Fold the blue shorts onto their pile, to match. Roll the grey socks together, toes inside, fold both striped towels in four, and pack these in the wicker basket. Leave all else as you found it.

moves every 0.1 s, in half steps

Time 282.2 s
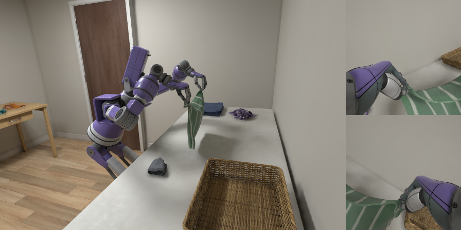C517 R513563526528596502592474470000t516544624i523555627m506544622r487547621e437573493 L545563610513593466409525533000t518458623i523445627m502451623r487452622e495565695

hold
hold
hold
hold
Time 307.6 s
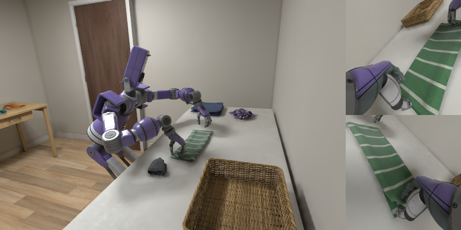C517 R496641527479598499597521508028t515525625i521569625m504569625r487570622e418601488 L546631616495600505438493578052t515486624i521420625m504419625r487419622e496587695

L486492511495534497500
L484492511495536497500
L484496511495536497500
L483498509493534497500
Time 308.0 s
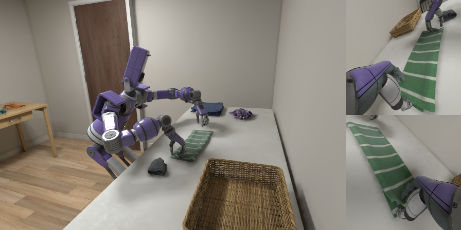C517 R496641527479598499597521508028t515525625i521569625m504569625r487570622e418601488 L543629618498600502460497592052t515486624i521420625m504419625r487419622e493587698

L485498509493534497500
L485498507495534497500
L485500507496536499500
L485502507496534501500
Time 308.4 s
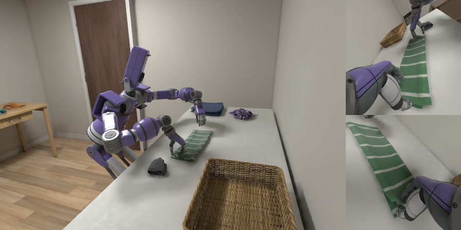C517 R496641526479598499597521508028t515525625i521569625m504569625r487570622e418601488 L540629619500600499484501599052t515486624i521420625m504419625r487419622e492588700

L485502507496534501500e502498498
L483504507496534501500
L485504507496536501500
L485508505496536501500
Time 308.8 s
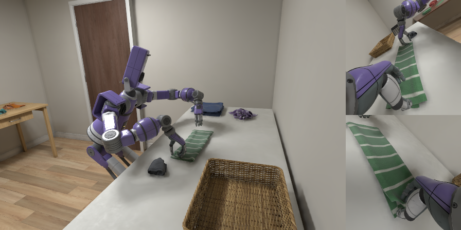C517 R496641527479598499597521508028t515525625i521569625m504569625r487570622e418601488 L537630620499600496509504599052t515486624i521420625m504419625r487419622e492589699

L487506504496534501500
L487506506498530500500
L487506506498528500500
L491506504498522500500
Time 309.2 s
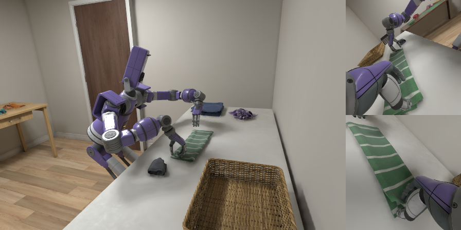C517 R496641527479598499597521508028t515525625i521569625m504569625r487570622e418601488 L534631621498600494530507595052t515486624i521420625m504419625r487419622e494591697

L494504501498514500500
L498502500
L498500500500502500500
hold
L500500500
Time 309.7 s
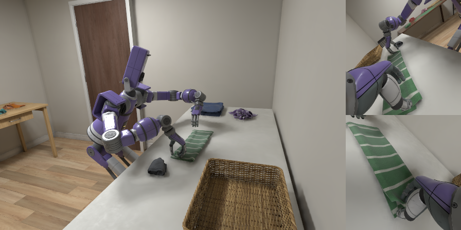C517 R496641527479598499597521508028t515525625i521569625m504569625r487570622e418601488 L533631622498600493534507594052t515486624i521420625m504419625r487419622e494591697

L500502500t500497500i500503500m500502500r500503500
L496506503t500495500i500505500m500505500r500505500
L492512503498500500500
L489522504496500501500i499501500m501500500
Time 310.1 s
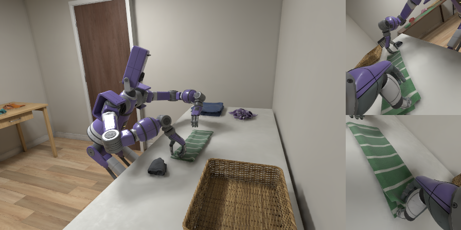C517 R496641527479598499597521508028t515525625i521569625m504569625r487570622e418601488 L532633622498600492535508594043t515482624i521424625m504424625r487424622e493592697

L487530504494500503500t501486498i499507499m500503499
L489534504494500503500t500498500i500501500m500501500
L492534503494500503500t501489498i500507499m500505499
L496532501t500507501i500497501m500500501
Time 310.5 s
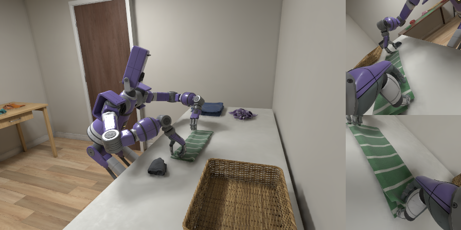C517 R496641527479598499597521508028t515525625i521569625m504569625r487570622e418601488 L530640623495599489534512593032t516474623i521429624m504426624r487424622e491594699

L498526500
L498522500i500496501
L500514500
L500508500e500494502
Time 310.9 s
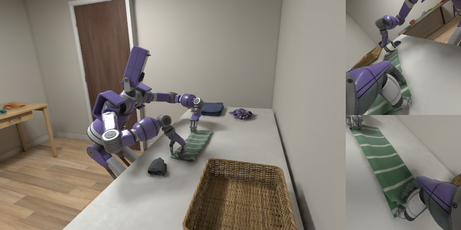C517 R496641527479598499597521508028t515525625i521569625m504569625r487570622e418601488 L530644622495599488534512593041t515481624i521425625m504425625r487424622e491596699

hold
hold
hold
L500500498t500495500i500505500m500505500r500506500
L499500496
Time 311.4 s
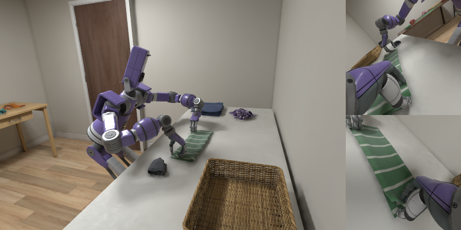C517 R496641527479598499597521508028t515525625i521569625m504569625r487570622e418601488 L530644622495599489534512593038t515480624i521427626m504427625r487427622e491595699

L499502494t500495500i500505500m500505500r500506500
L499502494502500498500t500496500i500505500m500505500r500506500
L497500494t500496500i500505500m500505500r500506500
L497500494i500506500m500505500r500506500
